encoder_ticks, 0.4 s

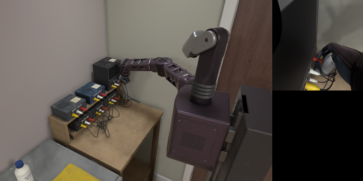R joints 85 58 -102 50 76 -56 121, 587 -532 959, 56 21 -80, -24 -89 -40, 0, tips 12 30 90, 16 48 92, 6 38 52, -8 36 47, -18 35 42. Torso joints 710. Base. Camera 56 538 1619, 30 -80 -51, -93 -37 3
3012,2706,883,2615,2917,1415,3421,0,12,30,90,16,48,92,6,38,52,-8,36,47,-18,35,42,710,0,0,2048

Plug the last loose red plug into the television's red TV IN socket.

3005,2677,891,2565,2934,1418,3392,0,19,52,74,20,26,74,6,38,52,-9,36,47,-18,34,43,710,0,0,2048
